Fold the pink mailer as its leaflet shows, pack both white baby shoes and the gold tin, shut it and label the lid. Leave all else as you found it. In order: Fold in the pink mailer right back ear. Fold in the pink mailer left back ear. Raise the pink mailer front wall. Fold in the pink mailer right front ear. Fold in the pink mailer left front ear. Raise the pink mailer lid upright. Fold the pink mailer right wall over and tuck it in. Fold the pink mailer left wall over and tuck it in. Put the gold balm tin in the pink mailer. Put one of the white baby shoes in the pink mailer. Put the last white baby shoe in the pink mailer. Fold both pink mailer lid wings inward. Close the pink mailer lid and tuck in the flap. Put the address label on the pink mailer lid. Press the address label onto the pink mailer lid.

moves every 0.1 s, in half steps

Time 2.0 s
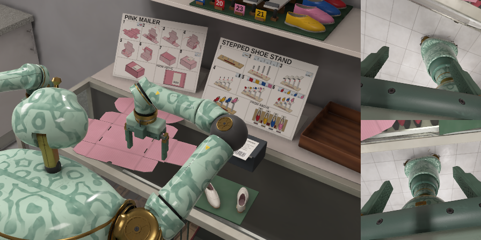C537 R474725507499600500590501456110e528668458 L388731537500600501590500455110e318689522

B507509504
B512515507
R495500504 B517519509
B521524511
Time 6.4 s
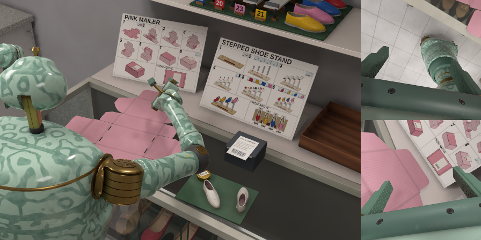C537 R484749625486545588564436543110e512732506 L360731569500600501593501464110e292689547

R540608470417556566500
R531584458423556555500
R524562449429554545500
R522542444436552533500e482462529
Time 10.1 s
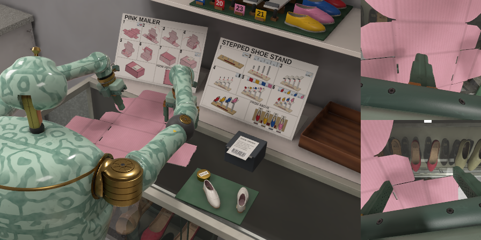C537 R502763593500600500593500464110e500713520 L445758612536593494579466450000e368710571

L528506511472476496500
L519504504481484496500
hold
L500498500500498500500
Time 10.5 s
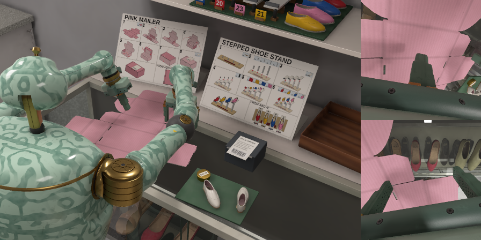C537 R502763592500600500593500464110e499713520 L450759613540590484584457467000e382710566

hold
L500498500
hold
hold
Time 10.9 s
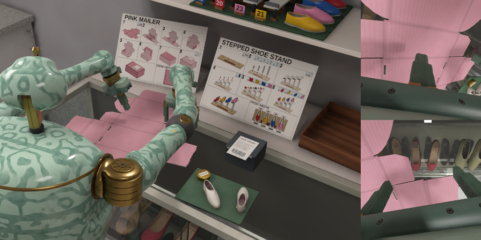C537 R502763592500600500593500464110e499713520 L450759614540590485584457467000e382710566

hold
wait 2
L498496499
hold
hold
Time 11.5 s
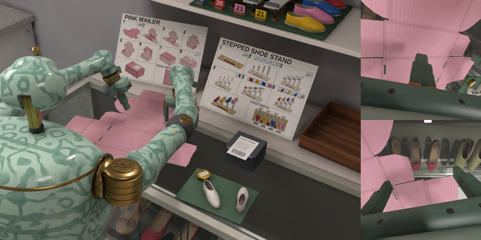C537 R502763592500600500593500464110e499713520 L450759614540590485584457467000e382709566

hold
R496498500 L496500500
R488498500500498500500 L487500499500498500500 B502500497
R477498503500496500500 L474498497500496500500 B505500492
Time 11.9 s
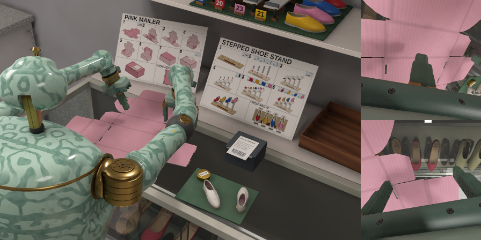C537 R501762592500600500593500464110e499713520 L449759614540590485584457467000e380710567

R469500506500494500500 L466498495500494500500 B508500487
R462500506500494500500 L459500495500494500500 B509499484
R459500507500494500500 L454500492500494500500 B510499482
R460498505500494500500 L455498491500494500500 B510499482
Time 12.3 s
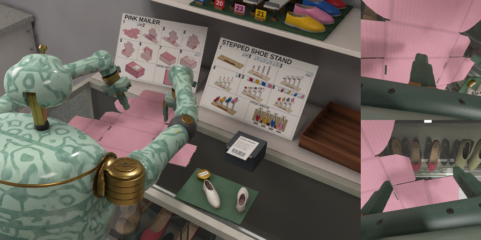C537 R502763593500600500593500464110e501714521 L450759614540591485584458467000e370712577

R463498504500494500500 L458498493500494500500 B509500484
R469500503500494500500 L466500495498496499500 B507500488
R481500501 L479500497498498499500 B504500492
R491498500 L490498497
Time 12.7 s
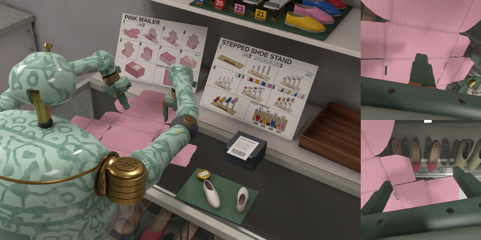C537 R502763593500600500593500464110e503714521 L450759614540590485584457467000e366713582

hold
hold
hold
hold
hold
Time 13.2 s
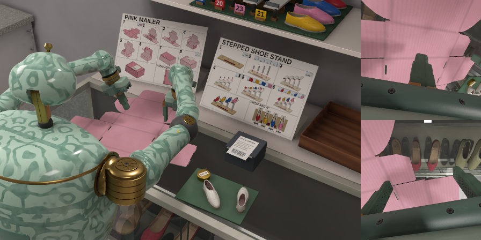C537 R501763593500600500593500464110e502714521 L449759614540590485584457467000e366713583

R498516499500500500460 L501518498
R497534498500500500460 L503538499
R497544498501500503460 L504548500
R498540499501500503460 L504546500
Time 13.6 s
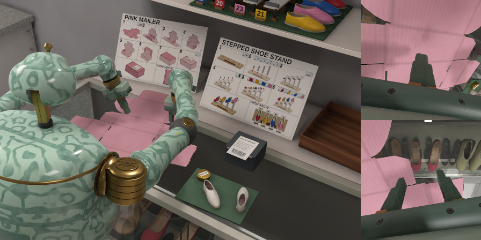C537 R501769593499600500593500464052e502717520 L450765614540590484584457467000e367716582

R499542497502500501460 L504546497
R497538498500500500470 L501546498
R498530499500500500500 L500534500
R497520501 L500524500
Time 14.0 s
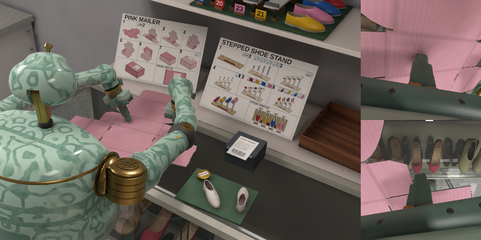C537 R500777593499600500593501464000e501721520 L451774614540590484584457467000e369721581

R492510502
R484504507 L500512500
R483498506500500504500
R485490506505500512500
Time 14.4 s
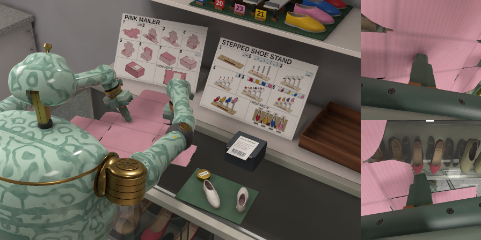C537 R499777593499600500593501464000e499721521 L451775614541590485584457467000e369721581

R482474508514500533500
R470460513521500556500
R458456518526498568500
R446464522528498569500
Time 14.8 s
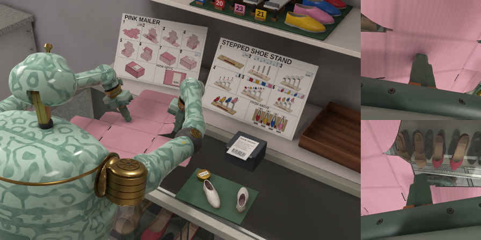C537 R496770594467594512587535466000e507723516 L451775614540590485584457467000e369721581

R434480527525500562500
R440490526519502548500
R442500525508500518500
R443514523496500491500
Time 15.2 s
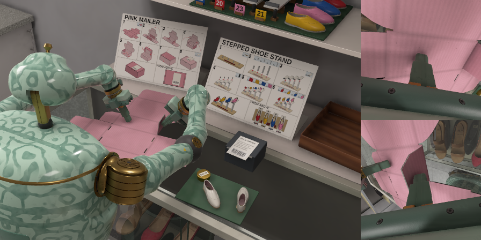C537 R483768599440577523571564473000e505729515 L451775614540590485584457467000e369721581

R447528521486500467500
R459538516484500459500
R475536511489500471500
R487528507
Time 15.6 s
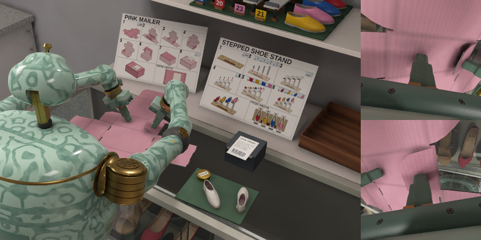C537 R474774602459590516584544467000e495726522 L451775614541590485584457467000e369721581

R496516503
hold
hold
L476490505502500505500
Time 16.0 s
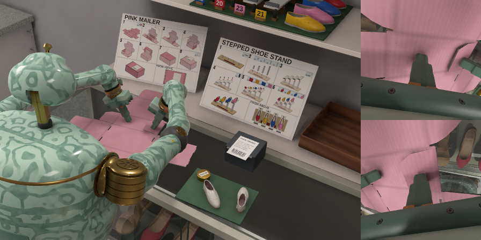C537 R474775602460590516584543467000e495725522 L451775614541590485584457467000e369721581

L448470514503500511500
L423470526507500520500
L414482530511500529500
L411492532514500536500
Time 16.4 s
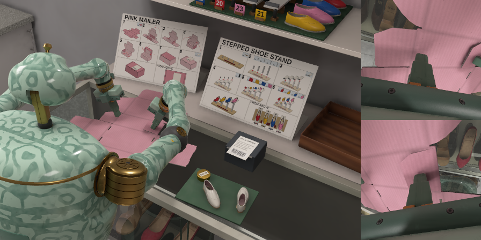C537 R474775602460590515584543467000e495725522 L437770618528596490589470465000e361716583

L410496534515500538500
L418510532513500535500
L432524526509500528500
L459534516506500517500e497500501
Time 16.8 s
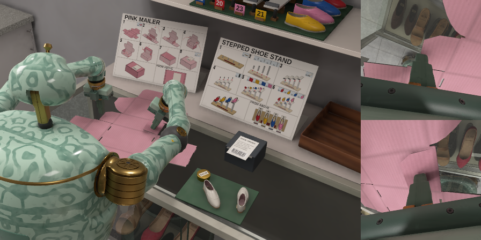C537 R474775602460590515584543467000e495725522 L420772624505600499593496464000e358713583

L485534506
L508520498
L517508494
L516498495497500496500
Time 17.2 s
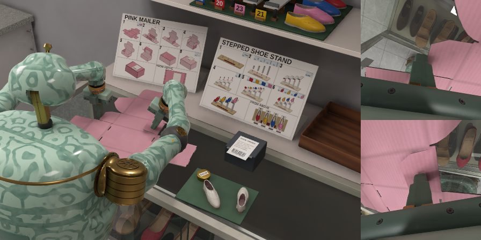C537 R474775602460590515584543467000e495725522 L419776624501600501593499464000e359714583

L511488497495500488500
L520472493486500467500
R496510503 L532460488476500445500
L544460483472500431500
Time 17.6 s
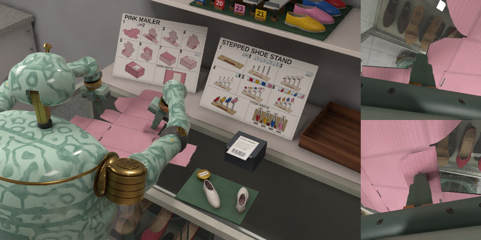C537 R474775603460590515584543467000e495725522 L421771624521598492591478465000e353715583

L556466479473500430500
L568480474477500439500
L569494475481500452500
L560502479493500480500
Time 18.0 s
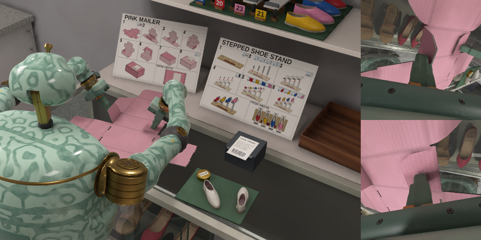C537 R474775603460590515584543467000e495725522 L431766620556580479575440471000e348723581

L553516479504500509500
L550530480512500532500
R501506498 L541538484516500541500
R506482490 L528534491511500529500
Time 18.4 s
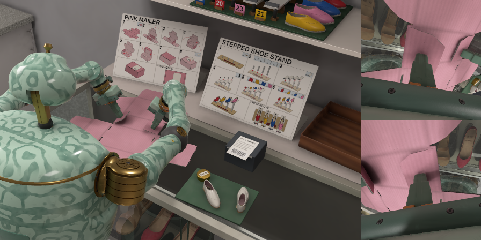C537 R474775603460590515584543467000e495726522 L443771615545588483582452468000e359721582

R508454474501500503500 L515526494505500512500
R489444446499500497500e569502459 L504514497
R466458421497496489518
R457482434504464484500 L499510497500500500500
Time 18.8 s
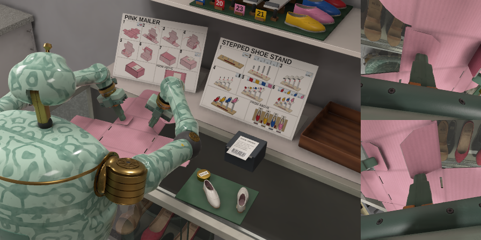C537 R472766593463592515586540468006e507726515 L445774615540590485584457467000e363721582

R460498466515424481530
R464508491523400479500
R465512496526394478518
R467512497525394480500 L502510497
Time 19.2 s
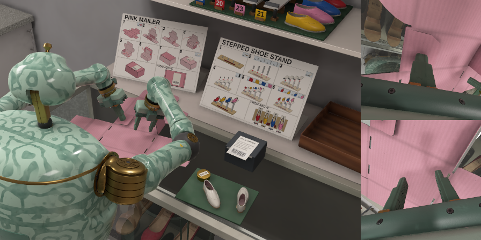C537 R464767588470595508591526531054e503728516 L445774615540590485584457467000e363721582

R467512497525392480516 L499508497
R467524497525396480500 L481478505497500496500
R470538499524406481500 L455438511496500491500
R478544499516438488500 L434410507499502497500
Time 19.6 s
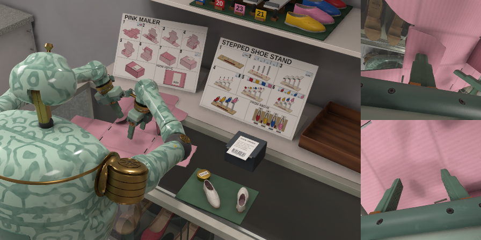C537 R458771588477597506554507584070e497732519 L442771616542590484583456467000e358719582

R489540499507472495500 L427406487506506510510e433440508
R499526497 L443432450513528517500
R504514497 L461462414518554517510
L477488395520572514500
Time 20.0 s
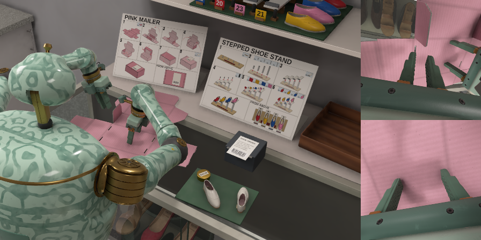C537 R456776588479598508535500594070e495734518 L429755606532594485578465448019e346710583

L482498389519580511509
L486500391517580510500
L485500393519582511510
L486500391519582511500
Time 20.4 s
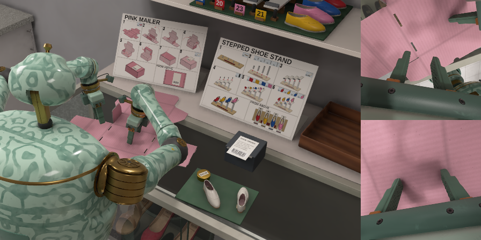C537 R456776588479598508535500594070e495735518 L426755586518597486545479413038e344708583

L487502392517582510509
L489502393517582510500
L486504394517580510503
L484526399511564509500
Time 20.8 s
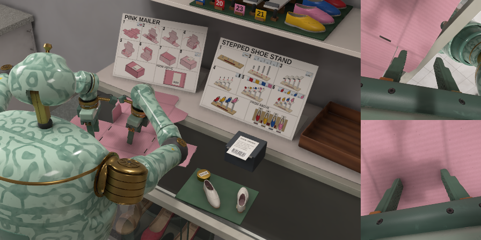C537 R456776588479598508535500594070e495735518 L423755564505600494490495401050e351707584

L479552408503542506500
L481558432497520505500
L484546454495508504500e506542497
L492526477
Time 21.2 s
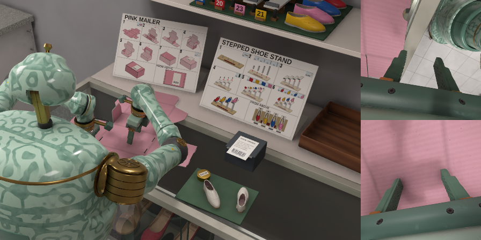C537 R456776588479598508535500594070e495735518 L419766546499600496464496407050e356713583

L498510492497500501500
hold
hold
hold
hold
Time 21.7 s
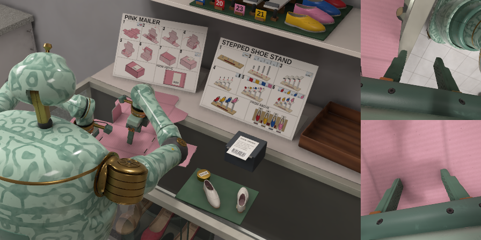C537 R456776588479598508535500594070e495734518 L418767545499600495464495407050e356715583

L503500502
hold
hold
hold
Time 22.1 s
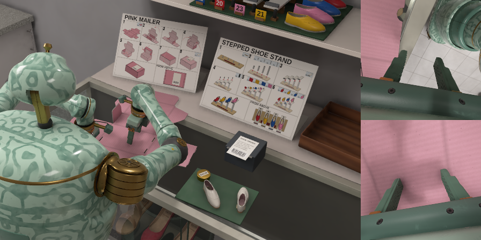C537 R456776588479598508535500594070e495734518 L419767545499600495464495407050e356715583

L500526504
L501550507500502500500
L502550505
L501532503
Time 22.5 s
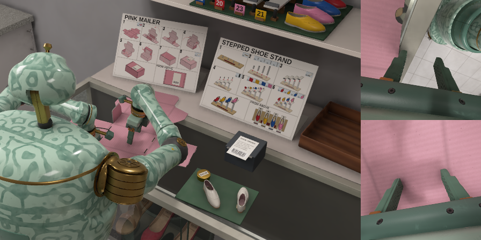C537 R456776588479598508535500594070e495734518 L419776546498600495463495407050e355721582

L503516506
L507504513
L506506515
L507504513
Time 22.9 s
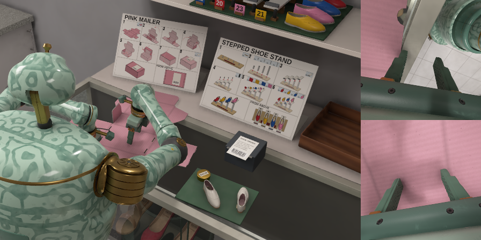C537 R456776588479598508535500594070e495734518 L419776547499600495463495407049e355722582

L505500512506500497500
L505492512517500491500
L507478516533500486500
L512468523548500481500
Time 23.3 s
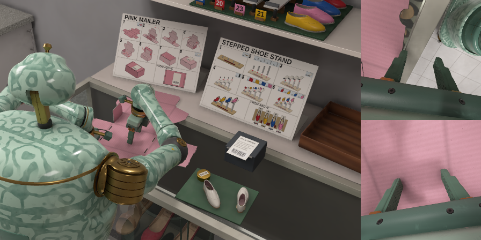C537 R456776588480598508536500593070e495734518 L420774549505599511463512408049e355720582

L517464535554500478500e525470505
L520464546554500478500
L525466553546500480500
R498514499500502500500 L527470559537500484500
